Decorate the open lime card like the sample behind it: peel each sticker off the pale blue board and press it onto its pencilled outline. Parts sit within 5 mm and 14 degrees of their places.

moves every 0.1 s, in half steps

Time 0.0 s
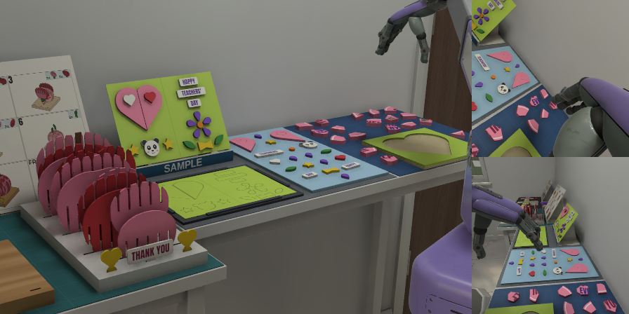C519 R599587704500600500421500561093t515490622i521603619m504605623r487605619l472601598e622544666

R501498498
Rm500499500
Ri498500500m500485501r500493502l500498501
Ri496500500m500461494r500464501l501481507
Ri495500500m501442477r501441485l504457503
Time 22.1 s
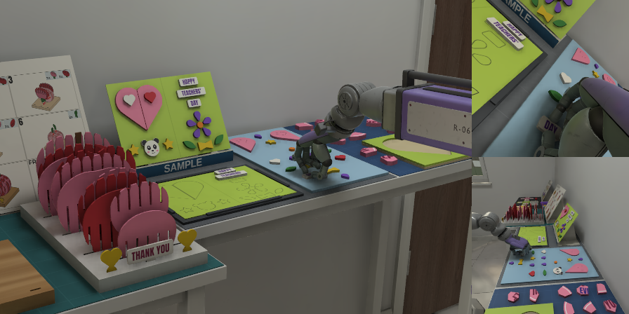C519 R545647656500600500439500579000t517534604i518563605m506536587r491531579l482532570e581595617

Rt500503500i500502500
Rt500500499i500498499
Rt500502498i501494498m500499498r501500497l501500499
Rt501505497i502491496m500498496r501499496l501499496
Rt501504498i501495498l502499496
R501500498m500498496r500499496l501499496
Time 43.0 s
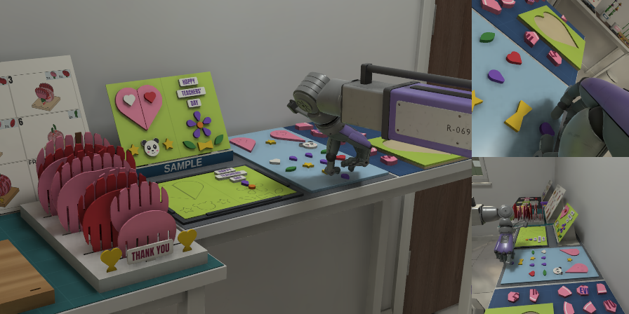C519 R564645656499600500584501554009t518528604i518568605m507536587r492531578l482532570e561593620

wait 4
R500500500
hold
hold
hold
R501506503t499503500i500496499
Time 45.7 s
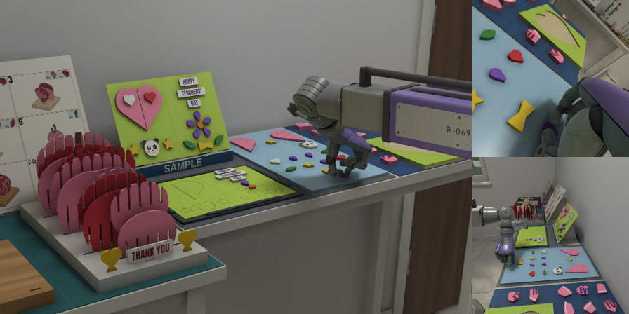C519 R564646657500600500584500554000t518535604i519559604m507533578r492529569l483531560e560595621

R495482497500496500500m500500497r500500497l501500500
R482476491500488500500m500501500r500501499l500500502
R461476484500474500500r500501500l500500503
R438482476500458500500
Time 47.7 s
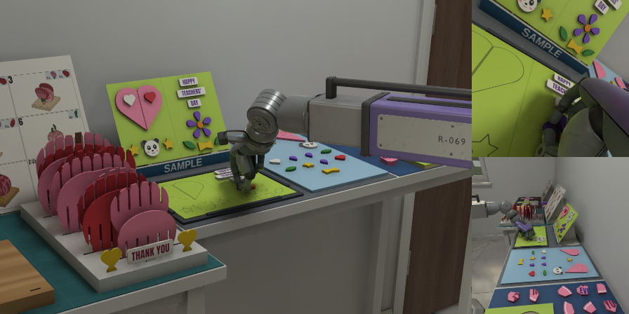C519 R508647635500600500470500595000t518536604i519559604m507533577r492530569l482531562e541595597

R502506501
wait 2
R502506501i500498499r500500499
Rt500501500i500500501r500500499l500500499
R502502501t500499500i500501500r500500499l500500499
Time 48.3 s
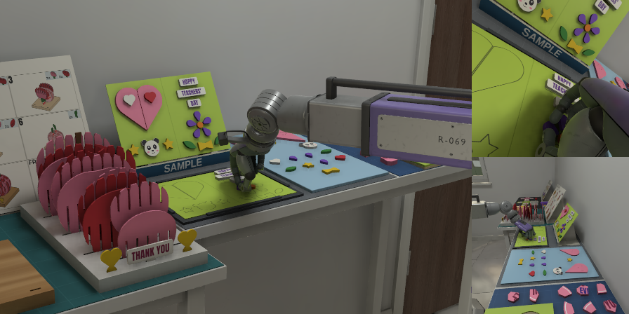C519 R508647635500600500470500595000t518535604i519559603m507533578r492530570l482531562e541595597

R502496501r499500500l501500500
R502488501t500498500i500502501r500500501l500500501
R504480502t500498500i500502501
R509474512500508500500t500495500i499505501m500501503r500501503l500500502
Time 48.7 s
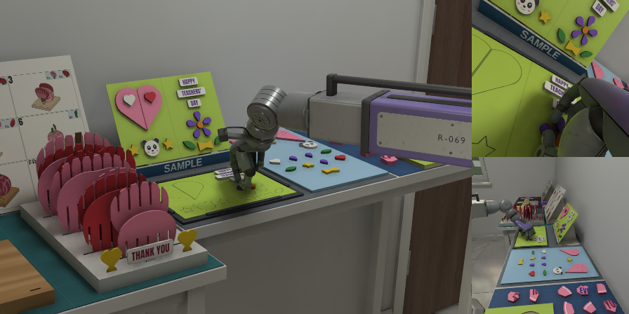C519 R508645636501600500470500595000t518533604i519561604m507533578r492530570l482531562e541594597

R516474525500518500500t500494500i499507501m499502506l500501502
R527480546501532503500m499502507r500501503l500501502
R540488565500546500500r500501503l500501502
R551494582500558500500i499501500m500501503r500501505l500501506
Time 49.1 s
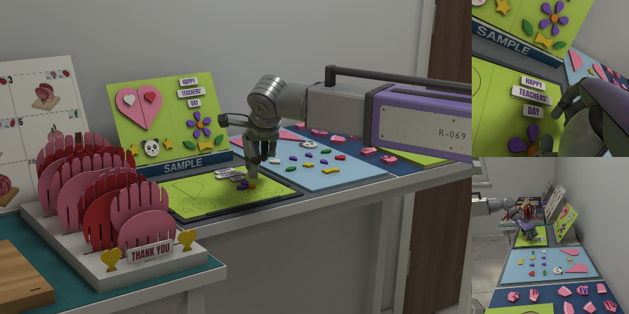C519 R514642646500600499494501600009t518528604i518568605m506535585r492531574l482532565e541591603

R556498591500564500500m500501502
R558498595501566498500l500501505
R558498595501566498500
R559498597501568498500
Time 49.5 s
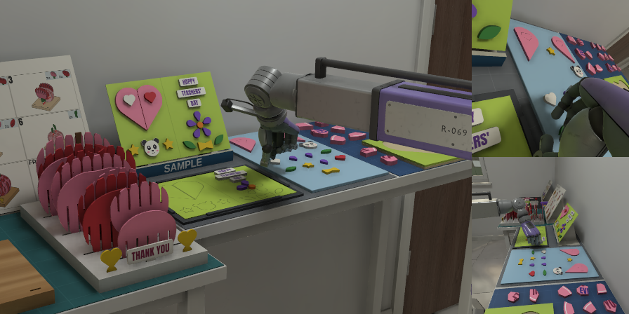C519 R525642664500600499538501592009t518528604i517568605m506536586r492532578l482532570e538590619

R558500595501568498500
R553504587501562498500
R547508577501556498500
R537516558501542498500
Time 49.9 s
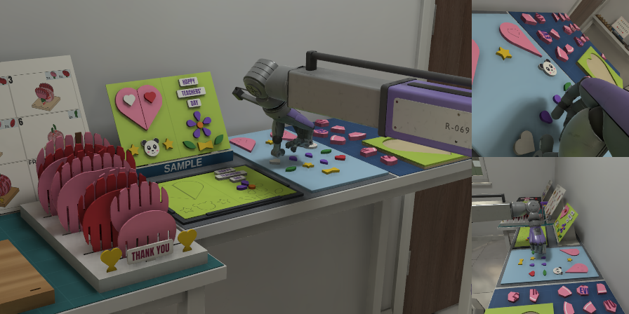C519 R535643681500600500572500569009t518528604i517568605m506536586r492532578l482533570e536591639

R525518538500526500500
R513514518502514501500
hold
hold
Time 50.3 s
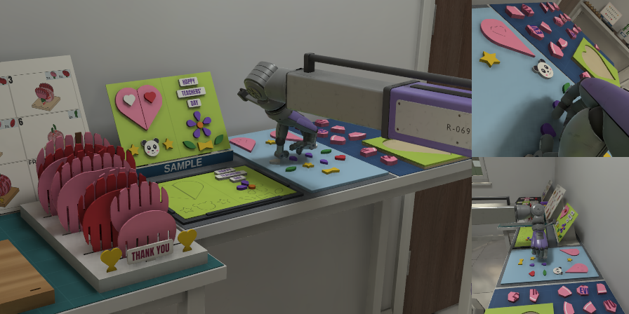C519 R537645684500600500578500562009t518528604i517568605m506536586r492532578l482533570e536594646

hold
hold
R502504501t499502500i500498500
R502510501t500505500i501495499
R502510501t500505500
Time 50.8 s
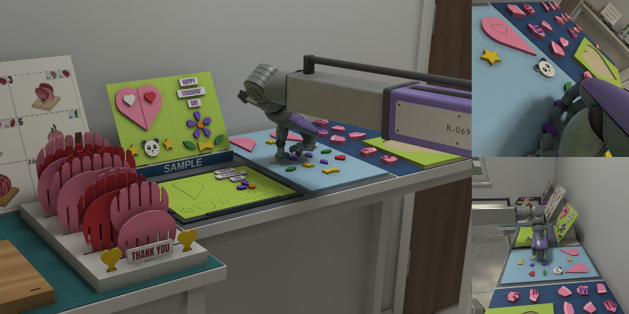C519 R537647685500600500578500562005t517530604i518565605m506536586r492532578l482533570e536595646

Ri501495499
R503500499i500496500
Rt500502500i500496500
Rt500503500i500496500
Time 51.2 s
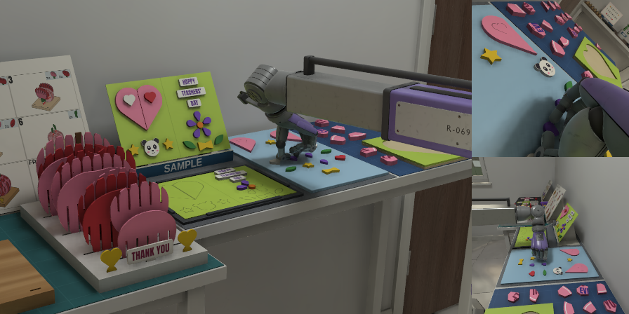C519 R537647685500600500578500562001t518533604i518561605m506536586r492532578l482533570e536595646

R502498501t500504500i501495499
Rt500504500i500500499
Rt500501499i500499499
R501498498t501502498i501497498m500500499r500499499l501500500
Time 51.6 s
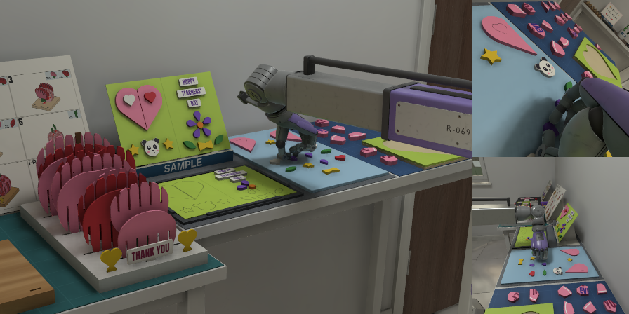C519 R537647685500600500578500562000t517535604i519559604m506536586r492532578l482533570e536595646

R503496499t501503497i501495498m500499496r500499496l501499497
Rm500498496l501499496
Rt500505497i501494497m500498496r500499496l501499496
Ri501493496m500498496r500499496l501499496
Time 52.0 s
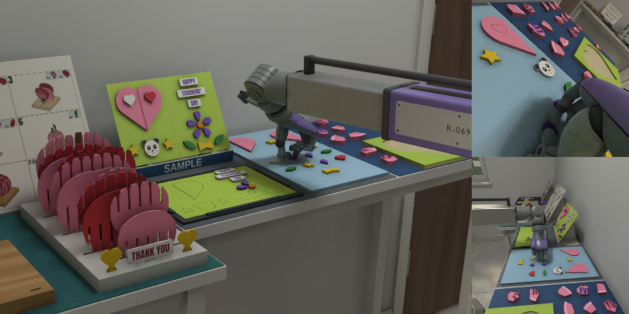C519 R537647685500600500578500562000t518535604i519559604m506534582r492530574l482531566e536595646

Rt500506497i501492496m500499496r500499496l502500496
Rt500505497i501493496m501499496r500499496l501500496
R500494500t500502498i501496498m501499496r500499496l501500496
R500488500m500499496r500499496l500500499
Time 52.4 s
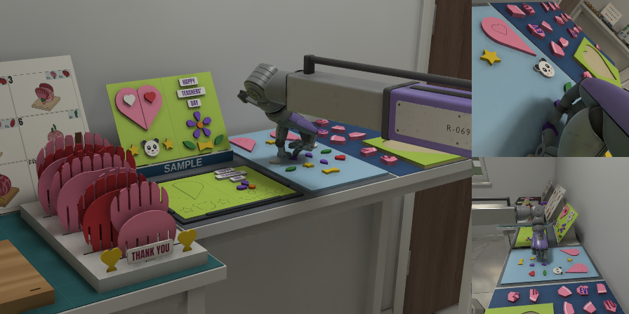C519 R537646685500600500578500562000t518535605i519559604m507533577r492529570l483531561e536595646

R500480496498496499500m500500498r500500497l500500501
R498476490498488499500m500501500r500501499
R494478481500474500500
R489484469500458500500t499501498m500500502l500500502
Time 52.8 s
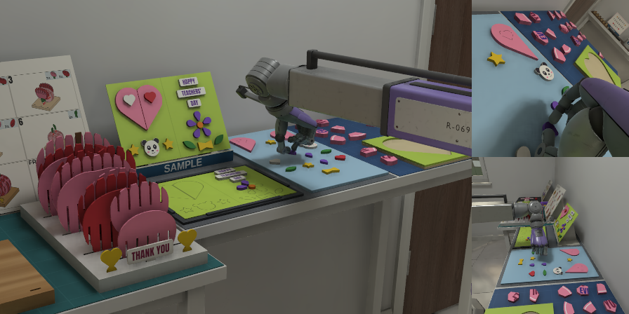C519 R536642682500600500570500571000t518535605i519559604m507534576r492530569l483531561e536592643

R484490457500446500500
R480494448500436500500
R478496447502430501500
R480498448502430501500
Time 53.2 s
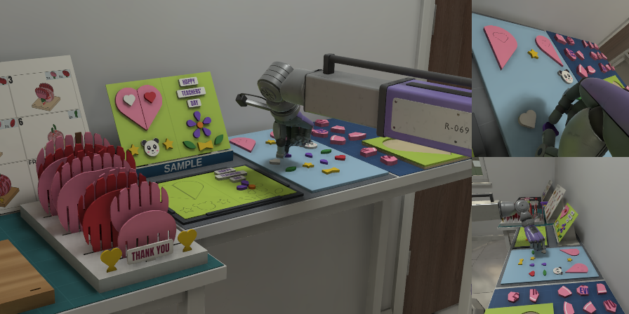C519 R532642673501600500532500595000t518535604i519559604m507533578r492530569l482531562e543591629

R480498448499432502500
R478500447499432502500t500502499l501500501
R478498447499430502500i501495497m500500499l501500500
R479498446499430502500m500500498r500500498
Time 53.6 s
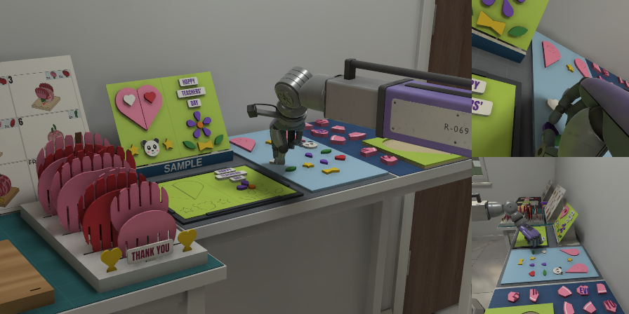C519 R527642662501600500485500599000t518535605i519559604m507533578r492530570l483531562e552591619

R479498446499430502500
R478500447499430502500t500503498l501500500
R478500447499430502500
R480498448499430502500
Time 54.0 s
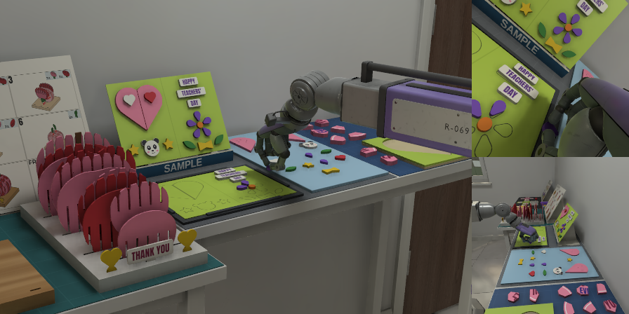C519 R523642651501600501441500581000t518535605i519558604m507533576r492530569l483531561e559591614

R478498447499428502500
R477498449497430501500
R477500449497430501500
R480500448497430501500
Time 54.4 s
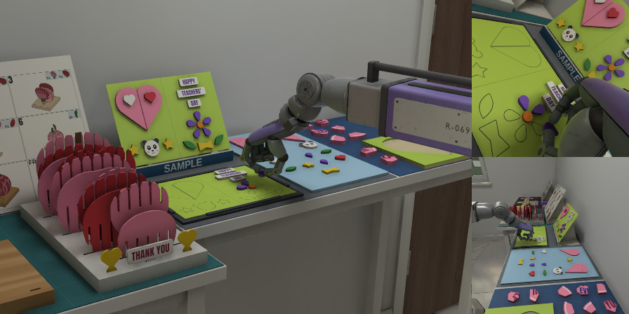C519 R518642641501600501410500544000t518535605i519558604m507533576r492530569l483531561e562590614

R479500450497432501500
R481504456496438503500
R484510462497448501500
R489516474497464501500
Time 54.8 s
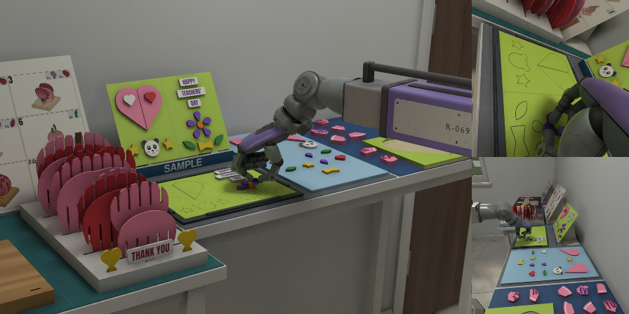C519 R514643633500600501400500506000t518535605i519558604m507533576r492530569l483531561e561591616

R493520483497478501500i500496498
R498518495t499502498m500500501
R501516498r499500500l500500502
R502514501m500500502
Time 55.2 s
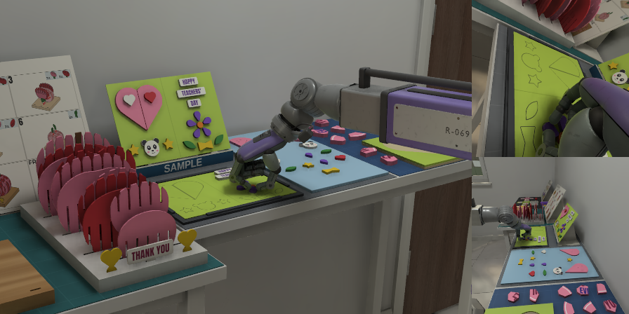C519 R514647631500600500400500499000t517535605i519559604m507533577r492530569l483531562e559595617

R501510498t500502498
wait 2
R502506501t500501499i500498499r500500499
Rt500500501i500500501r500500499l500500499
R502502501t500499500i500501500r500500499l500500499
R500496500r499500500l501500500
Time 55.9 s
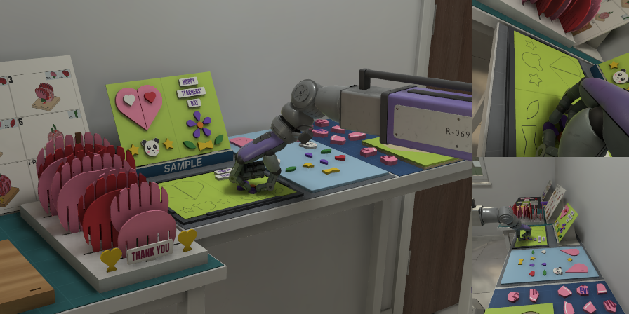C519 R514647631500600500400500499000t517535604i519559604m507533578r492530569l482530562e560595618

R500488500t500498500i500502500r500500501l500500501
R502480501t500498500i499503501m500500501l500500502
R511474508500496500500t500495500i499506501m500501502r500500502l500500502
R519472519500492500500t500494500i499507502m500501503r500501503l501501502
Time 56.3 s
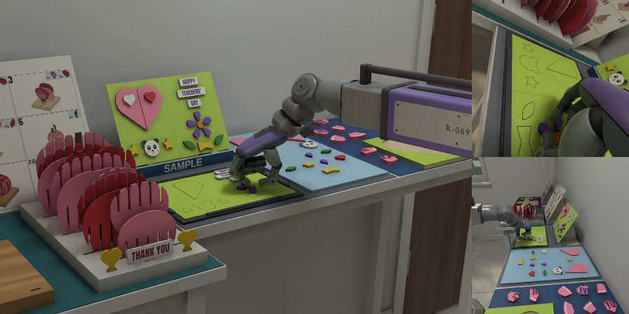C519 R515643632500600500400500498003t517531604i518564605m507534579r492530571l482530563e560593618

R534478539500486500500i499506501m499502504l501501502
R547490557500480500500r500501503l501501502
R560496571500476500500i500501500m499501503r500501503l500501502
R563498577500474500500m500501503l500501502
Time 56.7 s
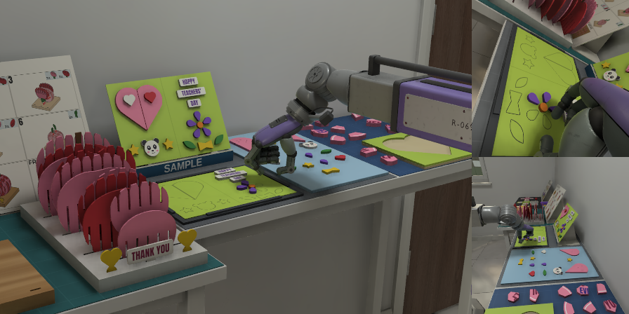C519 R524641644499600500401500484009t517527604i518568605m506535583r492531575l482532566e566591630

R567498579500472500500m500501503r500500502l500501502
R567498579498472499500m500501503r500500503l500501505
R568498580499472497500
R567500582501472498500
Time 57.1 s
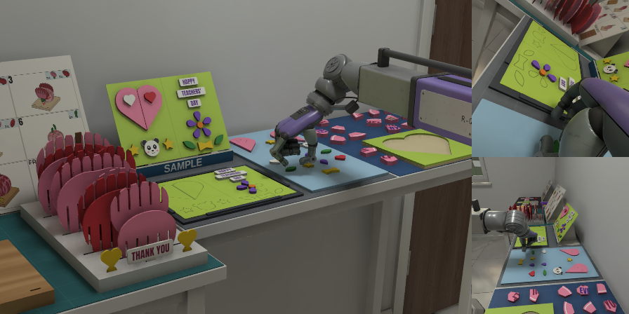C519 R538641660500600500406500465010t517527604i518568605m506536586r492531578l482532570e574591649

R567500582501472498500
R567500579500472500500
R562502574500474500500
R555508566501476498500
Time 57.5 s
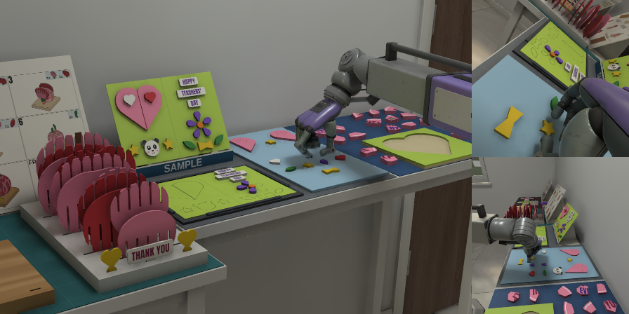C519 R550642675499600500415499448010t517527604i518568605m506536586r492531579l482533570e582591668

R540516549501482498500
R527520530501488498500
R513514514
hold
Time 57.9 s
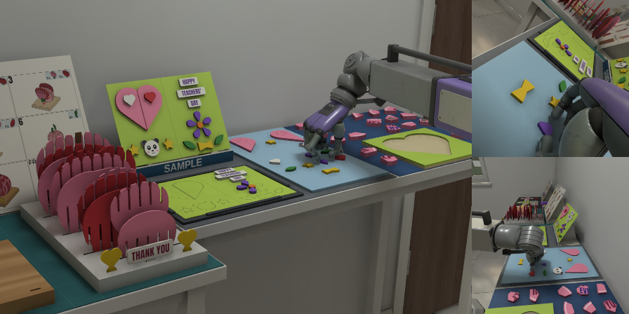C519 R555645681500600500419500442010t517527604i518568605m506536586r492531579l482533570e585594677

hold
R501496498
hold
hold
R501506498t500502500i500498500
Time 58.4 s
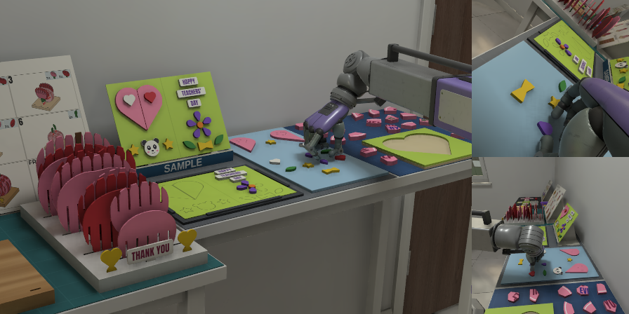C519 R555645681500600500419500442010t517527604i518568605m506536586r492531579l482533570e585594677

R501512498t500505499i500495499
R501512498
R500504500t500504500i500495499
Ri501495499
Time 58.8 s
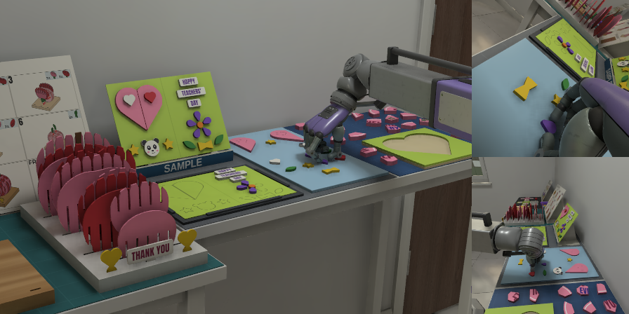C519 R555647681500600500419500442004t517531604i518563605m506536586r492531579l482533570e585595677

Ri501495499
Rt500503500i500499500
Rt500504499i500501500
R501498498
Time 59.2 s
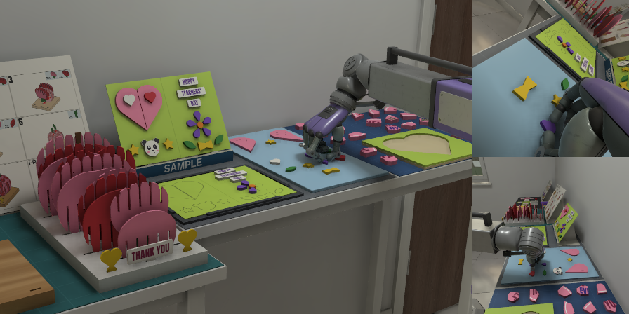C519 R555647681500600500419500442000t517534604i519561604m506536586r492531579l482533570e585595677

Rt500504499
Rt500503500
R500496500t500499500i500499500r500500499
Rt501501498i501496498m500499498r500499497l500500499
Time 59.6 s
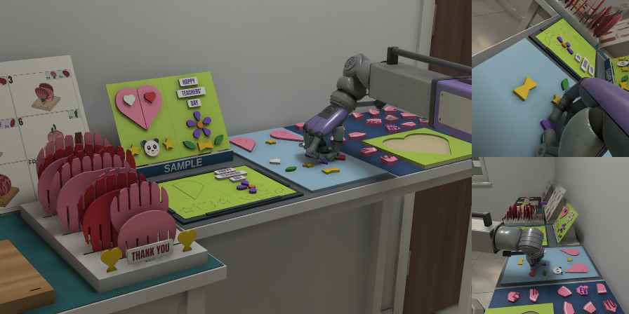C519 R555647681500600500419500442000t517536604i519562604m506536586r492531579l482533570e585595677

Rt501504497i501493497m500498496r500499496l501499496
Rt501506497m500498496r500499496
Ri501494497m500498496r500499496l502499496
Rt500507497m500498496r500499496l502499496
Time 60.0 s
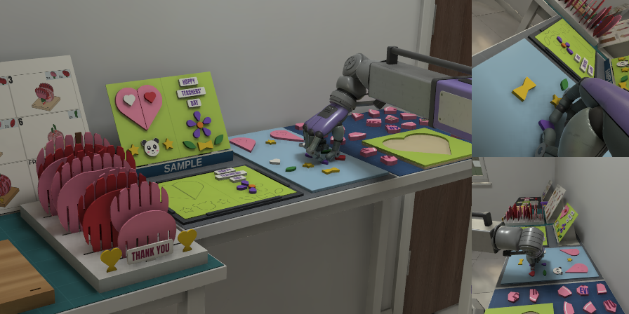C519 R555647681500600500419500442000t518536604i519560604m506534582r492530575l483532566e585595677

R503494499t500506497i501495497m500499496r500499496
R501488498t500505498i500495498m500499496r500499496l501499496
R497482494500504500500t500504498i500496498m501499496r500499496l500499496
R489476487500512500500m501499496r500499496l500500497
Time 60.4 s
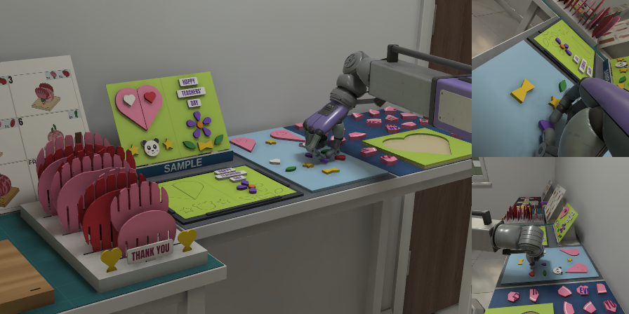C519 R555645681500600500418500443000t518536604i519560604m507533578r492529571l484530561e585594676

R477476472500526500500m500499496r500499496
R460482456499542502500m500500497r500500496l500501499
R445490441499556502500t500503498l500501500
R437496432500564500500i501497498
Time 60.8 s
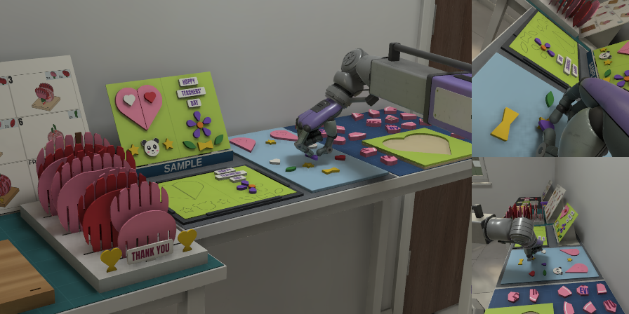C519 R547642673500600500406500466000t518536604i519560604m507532574r492529567l483531559e582591663

R432498427500570500500m500501500r500501498l500500502
R431498425502572501500m500501501r500501499
R431498425502572501500i500497499
R431498425502570501500
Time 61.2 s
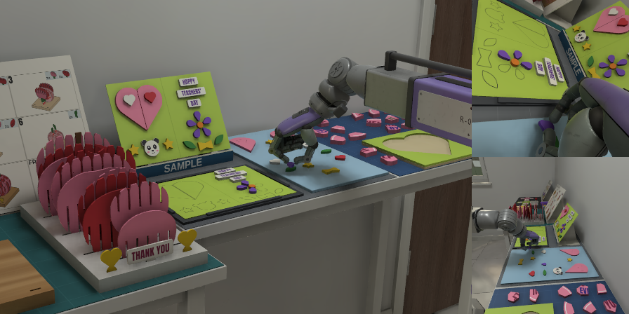C519 R533642659501600500401501514000t518536604i519560604m507533574r492530567l483531560e575591638

R434500428502568501500m500500501
R438504433502564501500
R450510446501552503500
R464516462501536503500
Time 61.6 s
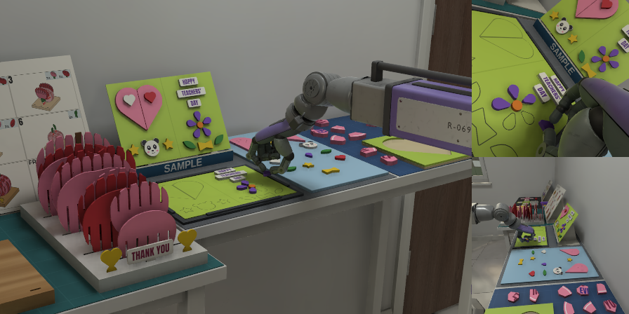C519 R521643646500600500416500554000t518536604i519560604m507533575r492530567l483531560e564591616

R480518478499522502500
R491518491
R499516497500502500500
R502514501
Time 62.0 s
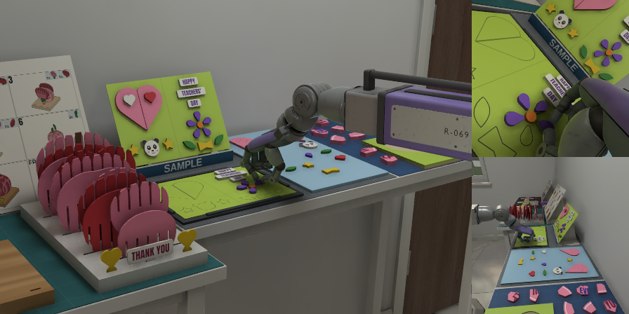C519 R518646643500600500421500562000t518536604i519560604m507533575r492530567l483531560e561595612

R502510501
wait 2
R503506499r499500500
Rt500501500i500499500r499500500
R502502501t500499500i500501500r501500500l500500499
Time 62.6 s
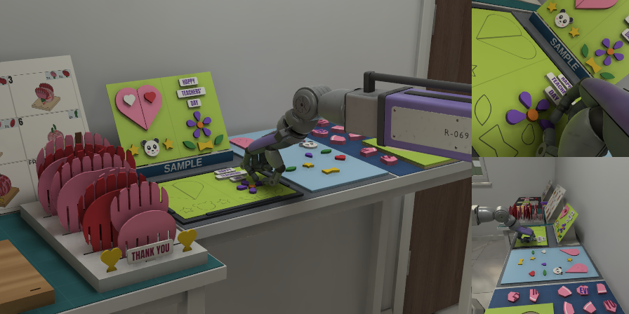C519 R518647643500600500421500562000t517536604i519560603m507533575r492530568l483531560e561595612

R502496501r501500500l500500499
R502488501t500498500l501500500
R504480502t500498500i499502501m500500501r499500501l500500502
R508474511500492500500t500495500i499505501m500501503r499501505l500501506
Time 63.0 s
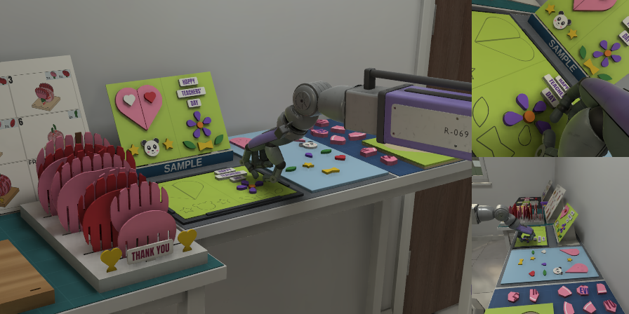C519 R518645643500600500421500561000t517534604i518561604m507533575r492530568l483531560e561594612

R515474524500482500500t500493502i499507501m499503505r499501507
R527480546500468500500i499506501m499503505r499501507
R540488565500456500500t500497500m500501503l500500502
R551494582500446500500m500501507r500501503l500501505
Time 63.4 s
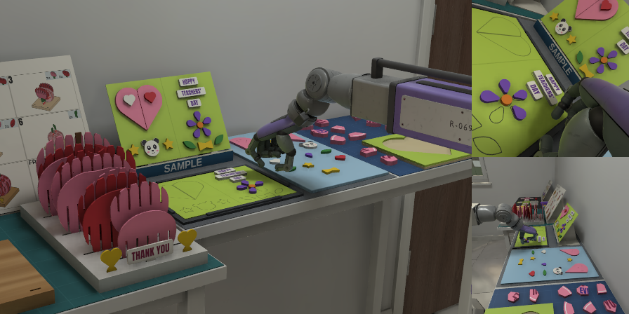C519 R524642653500600500409500541009t517528605i518568605m507536581r491531576l482532565e566591623

R556498591500438500500r500501502l500501505
R556500594500436500500l500501505
R555498596499434502500r500500501l500500502
R555498596500436500500m500500501
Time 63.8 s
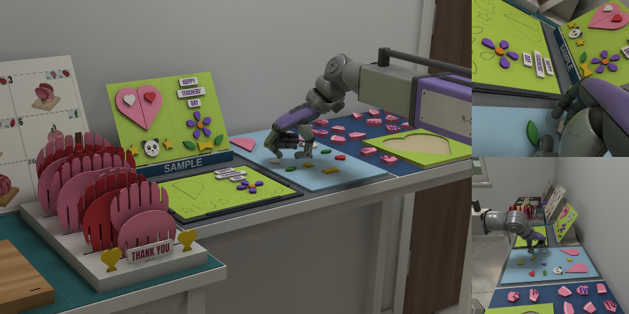C519 R535641672499600500400499497010t517528604i517568605m506536586r491532578l482532570e574591650

R555500596500436500500l500500501
R553504587500440500500
R547508577500446500500
R535516557501460498500
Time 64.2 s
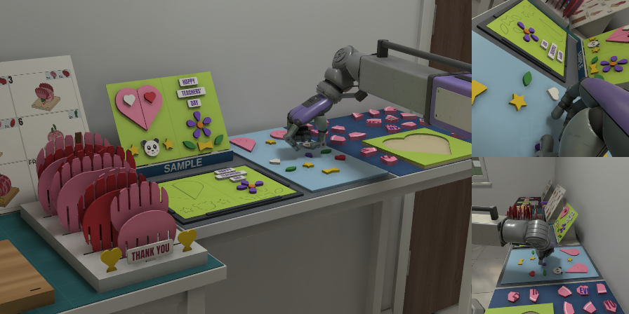C519 R545643689499600500409499459010t517528604i517568605m507536587r492532578l482532570e579592678

R521518536501474498500
R512514516501486498500
hold
R503498499500500500500
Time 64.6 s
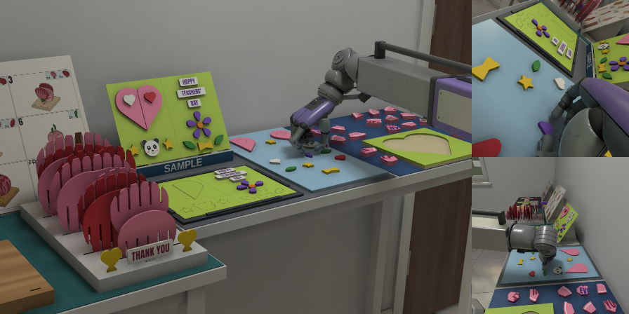C519 R547645692500600500413500451010t517528604i517568605m507536587r492532578l482532570e579594686

hold
hold
R498506499t500503500i500497500
R498512499t500505500i501495499
